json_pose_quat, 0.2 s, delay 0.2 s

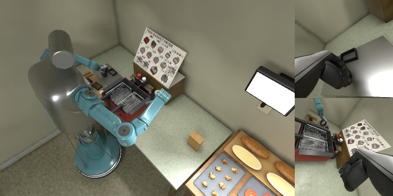R 402 -420 1132, 0 0 -100, 64 77 0, 0, tips 21 44 81, 17 48 124, 6 44 75. L 425 299 843, 0 0 -100, -90 -44 0, 25, tips 16 -26 124, 21 -67 125, 4 -66 125. Base. Camera -144 -946 2139, 41 47 -78, 75 -66 -1
{"right": {"position": [0.402, -0.420, 1.132], "rotation": [0.000, 0.343, 0.939, -0.001], "gripper": 0.000, "thumb": [0.021, 0.044, 0.081], "index": [0.017, 0.048, 0.124], "middle": [0.006, 0.044, 0.075]}, "left": {"position": [0.425, 0.299, 0.843], "rotation": [0.001, 0.850, -0.527, -0.001], "gripper": 0.025, "thumb": [0.016, -0.026, 0.124], "index": [0.021, -0.067, 0.125], "middle": [0.004, -0.066, 0.125]}, "base": [0.000, 0.000, 0.000]}

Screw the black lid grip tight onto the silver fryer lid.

{"right": {"index": [0.017, 0.048, 0.125]}, "left": {"position": [0.424, 0.300, 0.842], "rotation": [0.000, 0.716, -0.698, -0.001], "gripper": 0.010, "thumb": [0.017, -0.049, 0.117], "index": [0.020, -0.051, 0.120], "middle": [0.004, -0.059, 0.122]}}
